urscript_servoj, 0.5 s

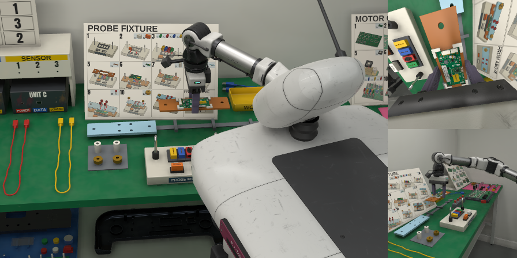R joints 45 106 -86 76 -75 98 -43, 827 -55 120, -1 1 -100, 97 -26 -1, 57. Torso joints 505. Camera -642 568 1205, 74 -32 -60, -37 -93 3
servoj([0.7820, 1.8495, -1.5034, 1.3220, -1.3075, 1.7039, -0.7452])
rq_move(123)
set_torso([0.505])

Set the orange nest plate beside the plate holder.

servoj([0.7606, 1.7665, -1.5715, 1.2883, -1.3793, 1.6234, -0.7799])
rq_move(140)
